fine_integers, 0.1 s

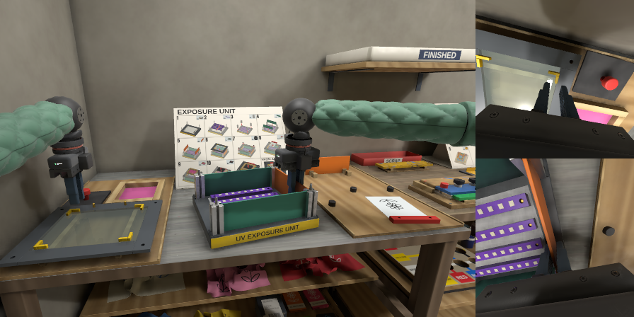R 674 -340 67, 0 0 -100, -26 -97 0, 9. L 948 162 74, 0 1 -100, 91 -41 0, 20. Base. Camera 213 161 353, 80 -54 -28, -56 -83 0
67381,-33960,6668,-31138,4074,-65,941,94845,16234,7377,-26345,-17000,-99,2016,0,0,0

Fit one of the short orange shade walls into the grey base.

67375,-33962,6614,-31142,4075,-51,1427,94857,16235,7375,-26344,-16999,-99,2016,-4,0,2
